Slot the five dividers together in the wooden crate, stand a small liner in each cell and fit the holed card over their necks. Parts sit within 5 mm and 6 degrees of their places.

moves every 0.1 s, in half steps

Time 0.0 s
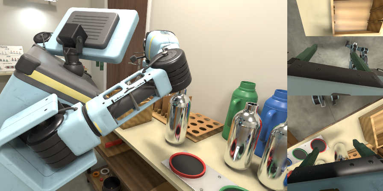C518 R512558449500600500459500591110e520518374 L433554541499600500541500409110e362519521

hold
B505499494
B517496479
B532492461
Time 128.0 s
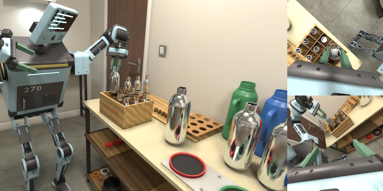C518 R384535449558548566543550425110e281536410 L459554530487594469408500538032e436507619

hold
hold
L500524498
L498554494498500500500
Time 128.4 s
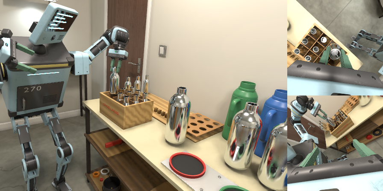C518 R384535449558548566543551425110e281536410 L459558530487594469408500538032e437507619

L498584496e516520506
L500602498e518522504
L498610500
L498604502
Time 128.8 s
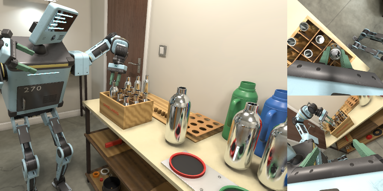C518 R384535449558548566543551425110e281536410 L458580529487594468408500539032e442513619

L500580502
L500556500500498500500e512508490
L500536500
L500518500
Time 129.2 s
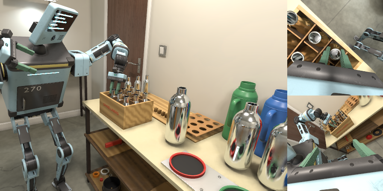C518 R384535449558548566543551425110e281536410 L458592530487594468407500538032e445516618

L500508500
hold
hold
L500502500500500500516
hold
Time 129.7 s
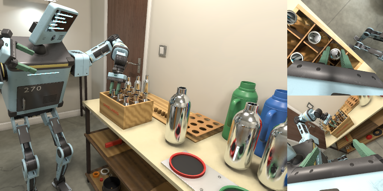C518 R384535449558548566543551425110e281536410 L458592530487594468407500538040e445516618

hold
hold
L500482504
L502452512
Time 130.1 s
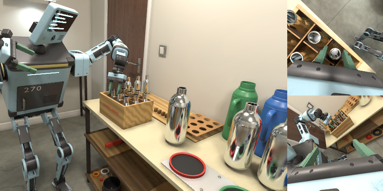C518 R384535449558548566543551425110e281536410 L458592530487594468407500538048e445516618

L506432534502494500500
L510432562506480500500
L514442586508468502500
L516462602510464502500
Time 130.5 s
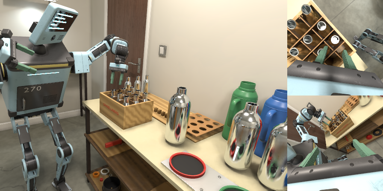C518 R384535449558548566543551425110e281536410 L460578539490595469404499528048e435517630

L518476612510462502500e420492558
L520484618512460502500e414490552
L520488626512458502500e414492544
L520492630512458502500
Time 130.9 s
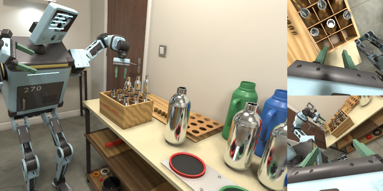C518 R384535449558548566543551425110e281536410 L465572568498597475400497495048e418516642

L518494630512460502500e424504534
L518498630512460502500e440526536
L520502630512460502500e450532532
L520504630512462502500e458536530
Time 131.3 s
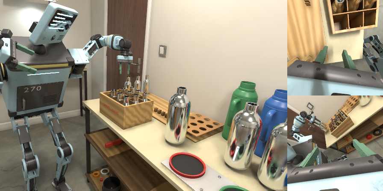C518 R384535449558548566543551425110e281536410 L468572596503598482406497466048e403520650

L518506630512462500500e462534526
L518510630510464500500e470534522
L516514622510468502500e476524514
L512524596508476502500e482510506
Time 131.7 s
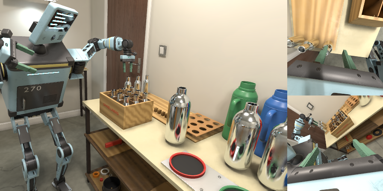C518 R384535449558548566543551425110e280536410 L472574623506599490418499443048e397527654

L508528566506486500500
L504518534
L502506512
hold
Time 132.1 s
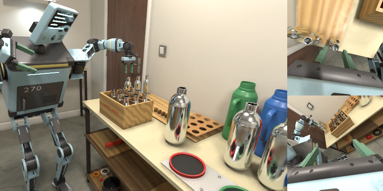C518 R384535449558548566543551425110e281536410 L473578632507599492422500438048e395528655

hold
L500528500
L500556500
L500566500500500502500
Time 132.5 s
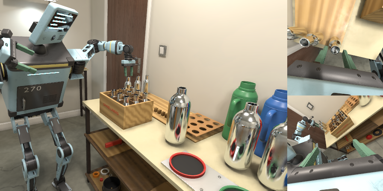C518 R384535449558548566543551425110e281536410 L473585632506600492422500438048e395530656

L500558500
L500540500
L500518500500500498473
hold
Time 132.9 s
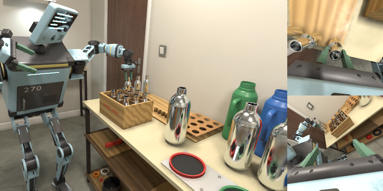C518 R384535449558548566543551425110e281536410 L473593632506600492422500438033e396532656

L500500500500500500500
hold
L500494500
L500466494
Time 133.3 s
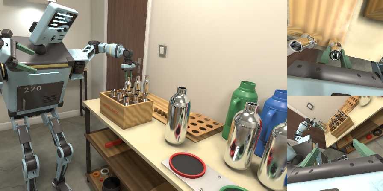C518 R384535449558548566543551425110e281536410 L473591632506600492422500438032e396532656

L498434486
L496410462500498500500
L496402436
L496408414500498500500
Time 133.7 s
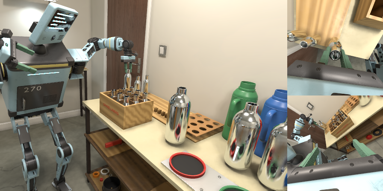C518 R384535449558548566543551425110e281536410 L473572621506600493423500437032e397526654

L496418402500496500500
L496426396
L496432392498498500500
L500440386498496500500
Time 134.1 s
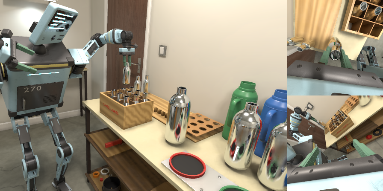C518 R384535449558548566543551425110e281535410 L472556598507600493424501435032e406517648

L504450382498496500500
L508470378
L510488378498498500500
L510510406498496500500e542466448
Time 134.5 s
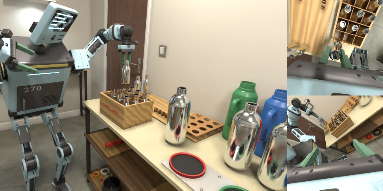C518 R384535449558548566543551425110e281535410 L473551572506600494426501433032e419508635

L510522436
L506518466
L504510486
hold
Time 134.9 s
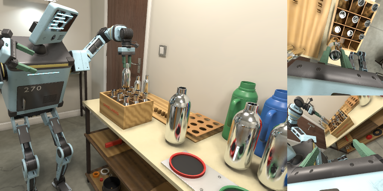C518 R384535449558548566543551425110e281535410 L475554565507600493426500433032e423505630

hold
hold
L500524502498500498500
L498554504
L498584504498500498500
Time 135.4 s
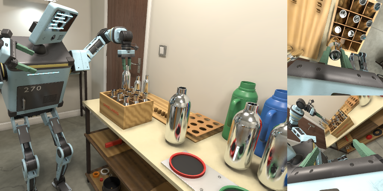C518 R384535449558548566543551425110e280535410 L474558566508599492426500433032e424508632

L500602502e514526512
L498608500e518522504
L498602500
L498582500
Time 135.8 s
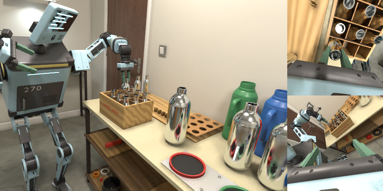C518 R384535449558548566543551425110e280535410 L474583566508599492426500433032e428514634

L500558500
L500534500
L500520500
hold
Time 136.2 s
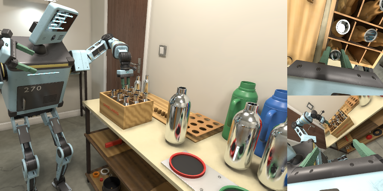C518 R384535449558548566543551425110e281535410 L474592566508599491426500433032e430516634

hold
hold
L500502502502500500516
hold
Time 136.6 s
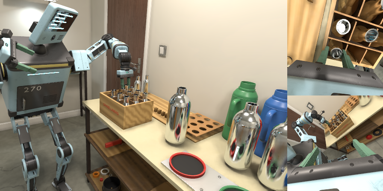C518 R384535449558548566543551425110e281535410 L474592566508599492426501433047e430516634

L500500500500500500500
hold
L500484502
L502456508
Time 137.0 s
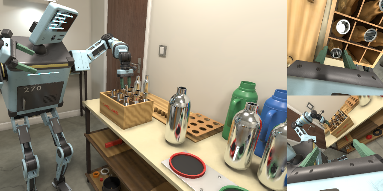C518 R384535449558548566543551425110e281535410 L474590567508599492426501433048e430516634

L510440530
L522442564
L530458592498498498500
L534478608e446506534
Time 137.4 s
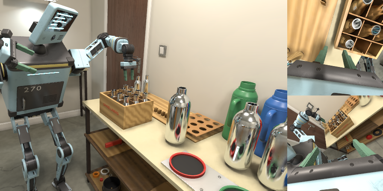C518 R384535449558548566543551425110e281535410 L479579582509599491427500432048e421515640

L534490614498498498500e452508528
L534492614498498498500
L532492614498498498500
L528492616500498498500
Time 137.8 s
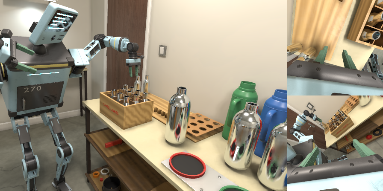C518 R384535449558548566543551425110e281536410 L486577607511599488428500431048e412518646

L526490616500496498500
L524490614498496498500
L522490614498498496500
L520492616500498496500
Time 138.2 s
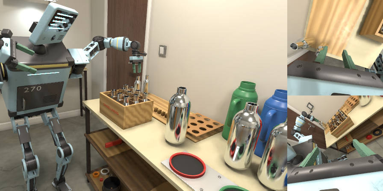C518 R384535449558548566543551425110e281536410 L491575629513598487429500430048e408522650

L518502600500498498500
L514520574
L508524544
L504512518
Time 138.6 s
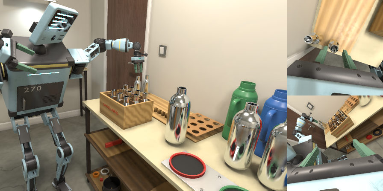C518 R384535449558548566543551425110e281536410 L493578647513598486429500429048e409527651

hold
hold
hold
hold
L500528498500498500500
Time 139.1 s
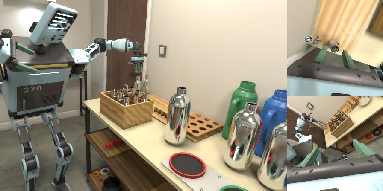C518 R384535449558548566543551425110e281536410 L493578647514598487429500429048e409527651

L500554498
L500564498
L500558500
L500538500500500498500
